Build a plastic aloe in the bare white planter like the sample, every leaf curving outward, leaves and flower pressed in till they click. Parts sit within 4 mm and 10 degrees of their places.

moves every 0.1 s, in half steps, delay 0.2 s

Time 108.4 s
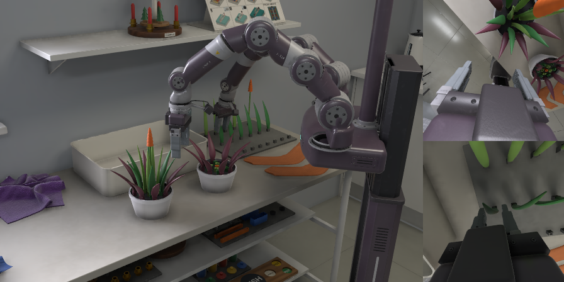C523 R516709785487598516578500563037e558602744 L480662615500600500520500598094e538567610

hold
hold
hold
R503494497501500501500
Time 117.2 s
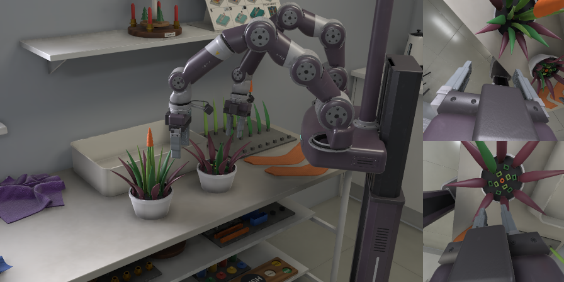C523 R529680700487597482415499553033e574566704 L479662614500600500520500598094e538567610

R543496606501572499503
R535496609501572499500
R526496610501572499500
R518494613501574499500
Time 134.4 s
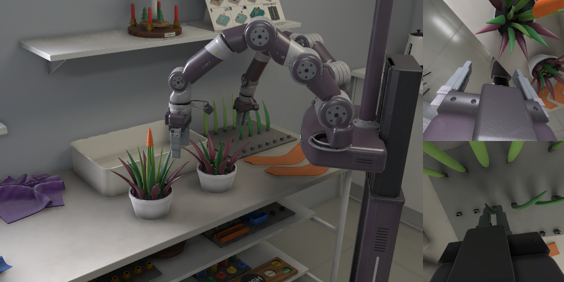C523 R539709804486598517578500563016e572599757 L479662615500600500520500598094e538567610

R501468499
R501466499
R500472497
R500480497
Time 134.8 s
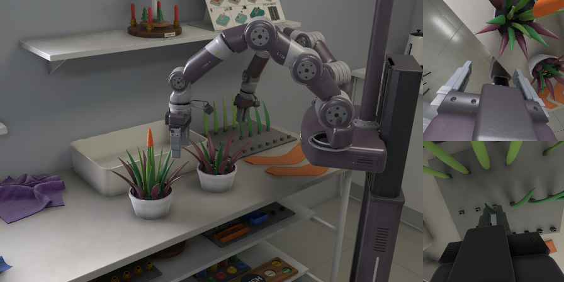C523 R540703804485597518578500563016e573594756 L479662615500600500520500598094e538567610

R501488499
hold
hold
hold
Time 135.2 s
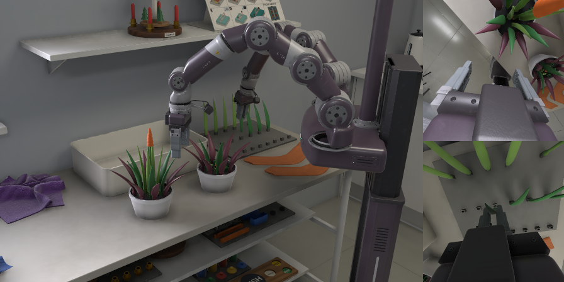C523 R539701803486597517578500563016e573593756 L479662615500600500520500598094e538567610

R501484496
R501468487500494500500
R503456459500478500500
R502450431500462500500
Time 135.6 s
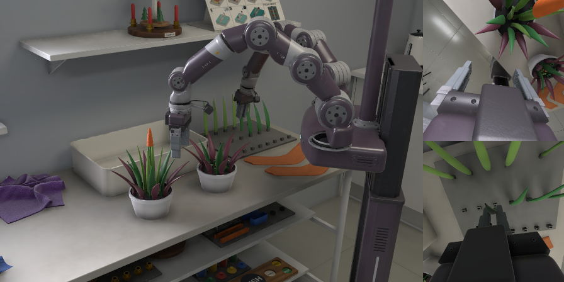C523 R539697803485597517577500564016e574590754 L479662615500600500520500598094e538567610

R501452414500442500500
R504460405499426499500
R505466404499420499500
R505470404499418499500
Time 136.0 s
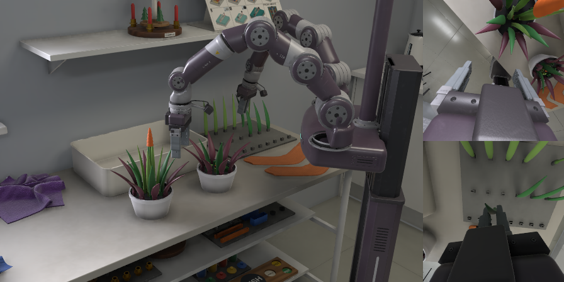C523 R540688785479597511544499590016e577577746 L480662615500600500520500598094e538567610

R505474401499418499500e507466463 Le499504501
R507476399499418499500e503468462
R505476398499416499500
R502476398499416499500
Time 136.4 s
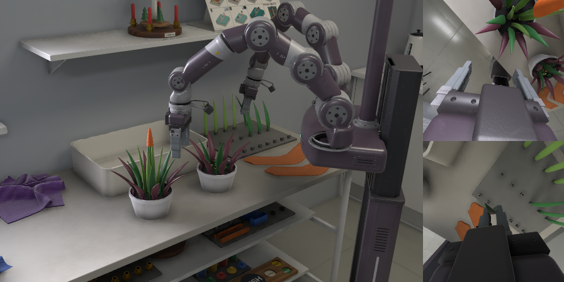C523 R540683767478597499492499600016e578571739 L480662615500600500520500598094e538567610

R501478400497418500500
R500480401497418500500
R497480401497416500500
R494480401499416499500
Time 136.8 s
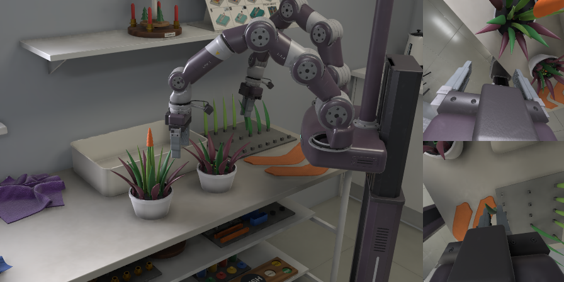C523 R540678743484598485430499571016e579564726 L479662615500600500520500598094e538567610

R488482404500418500500
R487484406499418501500
R484486406497416500500
R480486410497416500500
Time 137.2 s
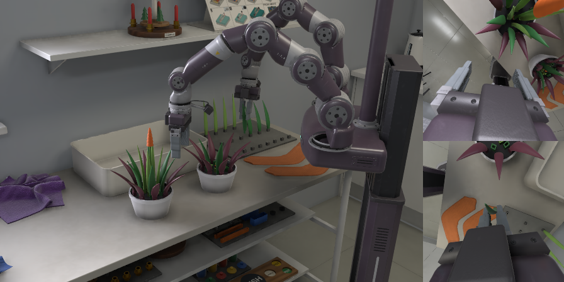C523 R538674722496598479401499517016e576562716 L479662615500600500520500598094e538567610

R477486413497416500500
R473488415499416501500
R472494416499416501500
R470498415497414500500
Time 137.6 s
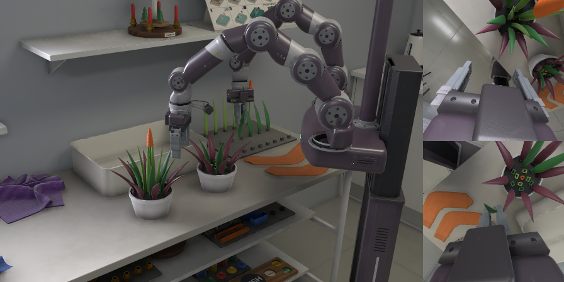C523 R532671703509598480411499455016e570563705 L479662614500600500520500598094e538567610

R469506416497420500500
R468516420499430501500
R474534437499450501500
R484548458499472501500
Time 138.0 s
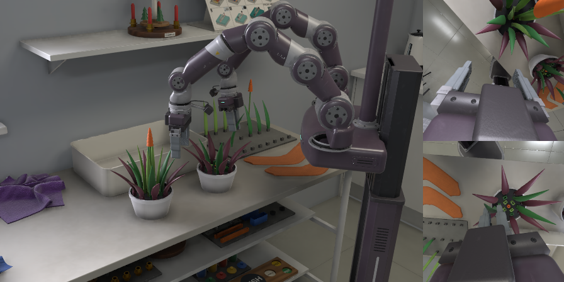C523 R525673686519597489452499413016e562568694 L479662614500600500520500598094e538567610

R494544480
R500534494
R503520500
hold
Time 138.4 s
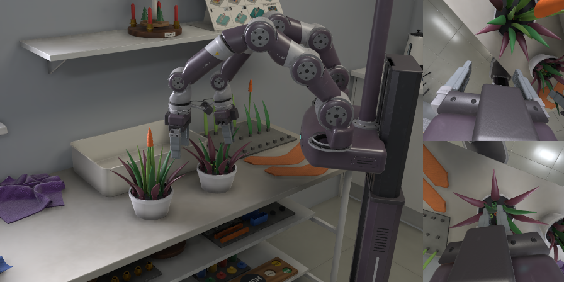C523 R522682680520597491463499407018e557575690 L479662614500600500520500598094e538567610

R501500501
hold
hold
R501498501500498500500
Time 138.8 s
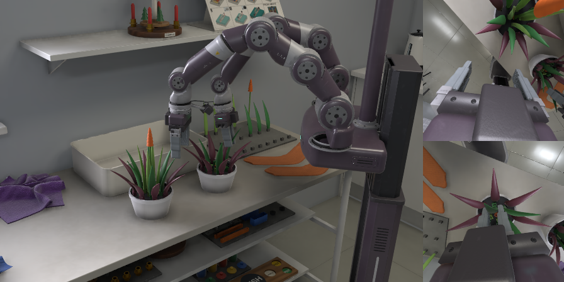C523 R523683680520598491463499407021e556575690 L479662614500600500520500598094e538567610

hold
R503500500500500500500
hold
R504508498
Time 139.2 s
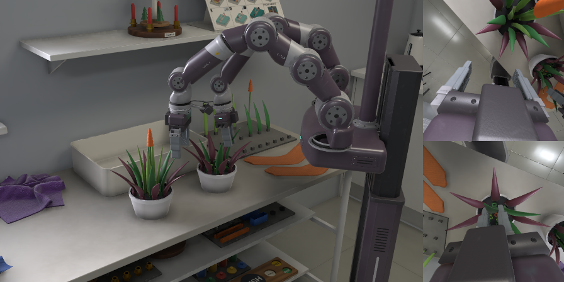C523 R523683680520597491463499407021e556575690 L479662614500600500520500598094e538567610

R506518500499500501500
R506524500497498503500
R506522500
R504518501
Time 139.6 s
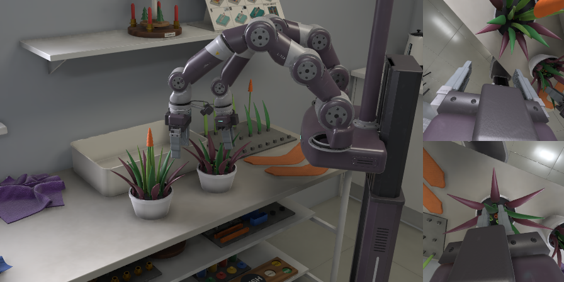C523 R523687680520598490464498407022e555577690 L479662614500600500520500598094e538567610

R503512500
R501514501
R501518501
R501520501
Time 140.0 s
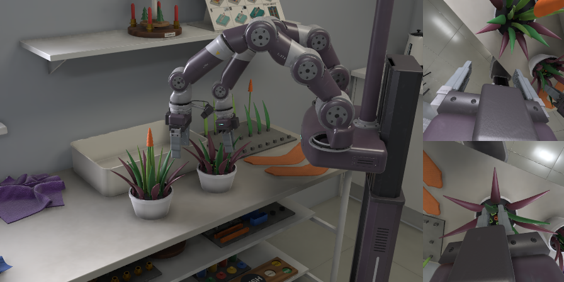C523 R523689680519598490464497407022e554579690 L480662614500600500520500598094e538567610

R501522501
R501524501
hold
hold
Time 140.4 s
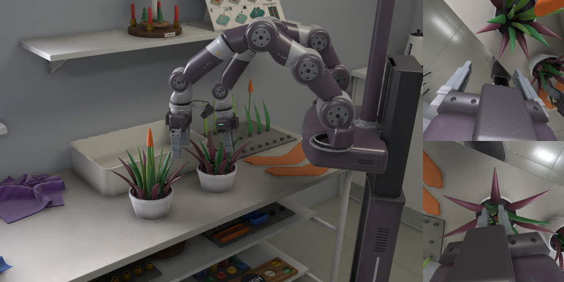C523 R523689680520597490464497407022e554579690 L480662614500600500520500598094e538567610

hold
R503506500
R503490500
R500472500
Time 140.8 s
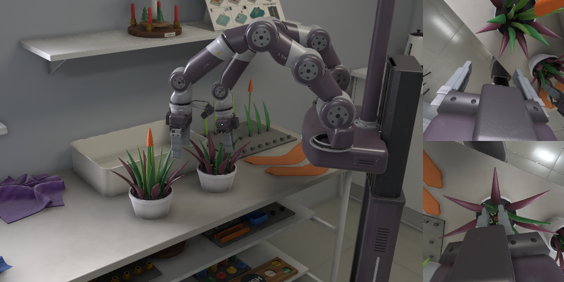C523 R524689680519598490464497407022e554579690 L480662614500600500520500598094e538567610

R503460500
R507472501
hold
hold
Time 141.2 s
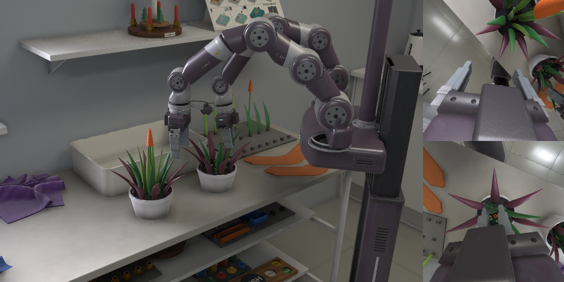C523 R523683680519598490464497407022e557575690 L479662614500600500520500598094e538567610

R500500500
hold
hold
R504498501
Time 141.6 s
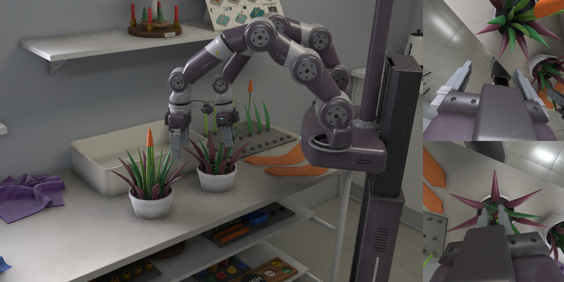C523 R523683680519598490464497407022e557575690 L479662614500600500520500598094e538567610

hold
R503500503
hold
hold
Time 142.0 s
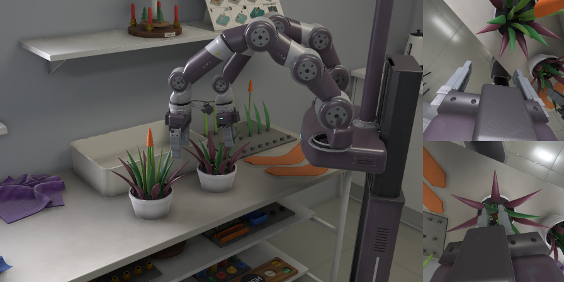C523 R524683680519598490464497407022e557575690 L479662614500600500520500598094e538567610

hold
R503508500
R503520503501502499500
R501524501
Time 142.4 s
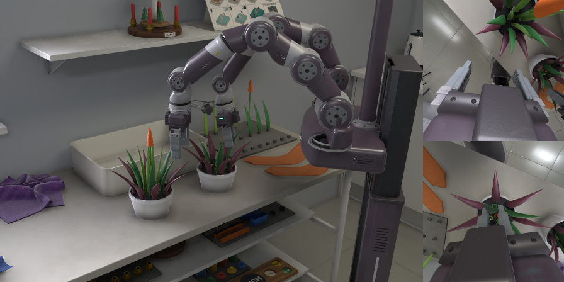C523 R524684680519598490464497407022e557575690 L479662614500600500520500598094e538567610

R501524501
R503518500
R503512500
R503514500
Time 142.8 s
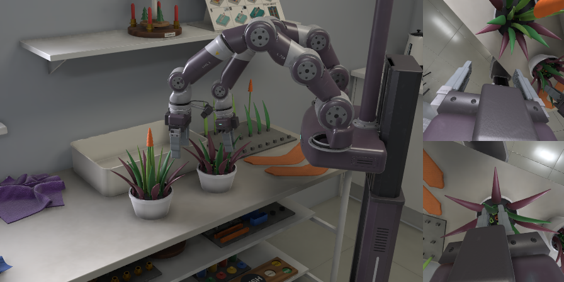C523 R524689680520597490463498407022e554579690 L479662614500600500520500598094e538567610

R501518501
R501522501
R501524501
hold
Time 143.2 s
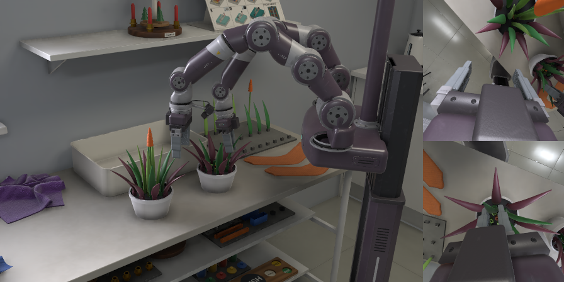C523 R524689680520597490463498407022e554579690 L480662614500600500520500598094e538567610

hold
hold
R500506500
R500490500
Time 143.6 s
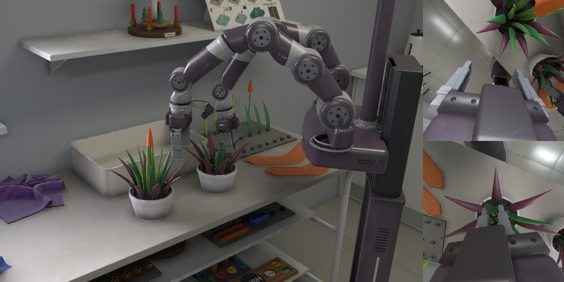C523 R524689680521597490463498407022e554579690 L480662614500600500520500598094e538567610

R500472500
R504460501
R506472500
hold
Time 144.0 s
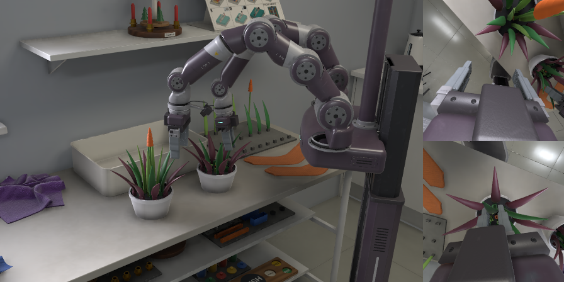C523 R523684680520598490463498407022e556576690 L479662614500600500520500598094e538567610

hold
hold
hold
hold
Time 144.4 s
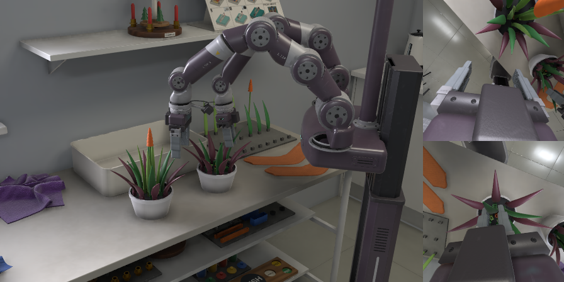C523 R523683680520597490463498407022e557575690 L479662614500600500520500598094e538567610

R503508500
R503520500501500499500
R503524500
R501522499
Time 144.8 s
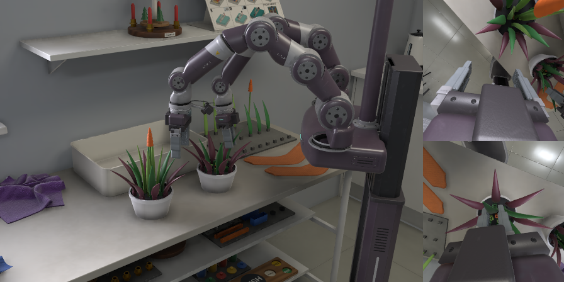C523 R524686680521597491463499407022e555577690 L480662614500600500520500598094e538567610

R500516500
R503512500
R504510501
R503514500
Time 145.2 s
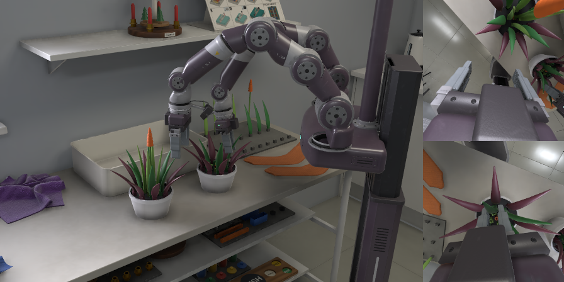C523 R523689680521597491463499407022e554579689 L479662614500600500520500598094e538567610

R500514500
R500506500
R501504501
hold
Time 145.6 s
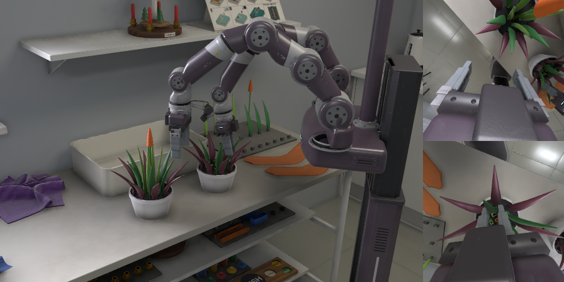C523 R523692680521597491463499407022e553581689 L479662614500600500520500598094e538567610

R503500500
hold
hold
R503506500
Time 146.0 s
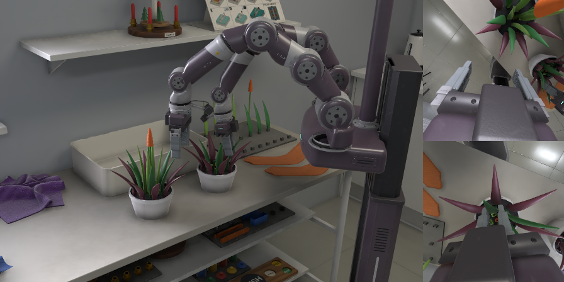C523 R523692680521597491463499407022e553581689 L479662614500600500520500598094e538567610

R503514500
R503520500
R503522500
R503524500
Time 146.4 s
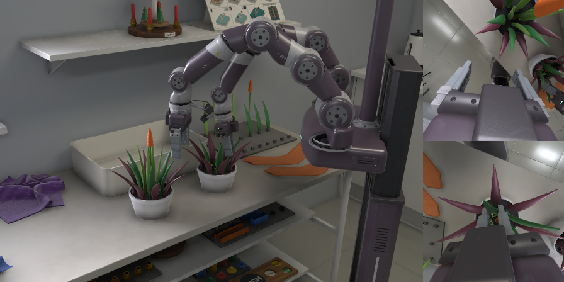C523 R523692680521597491463499407022e552582690 L480662614500600500520500598094e538567610

hold
hold
R503512500
R503500500501500501511
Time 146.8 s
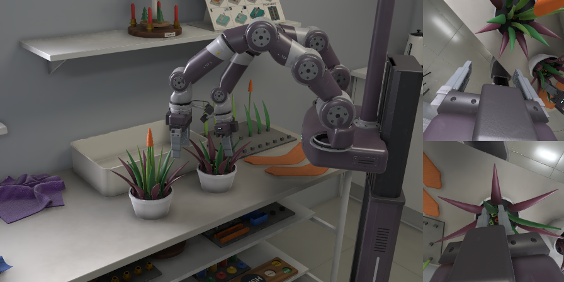C523 R523692680521597491463499407022e552582690 L480662614500600500520500598094e538567610

R503498500
hold
hold
R504494498
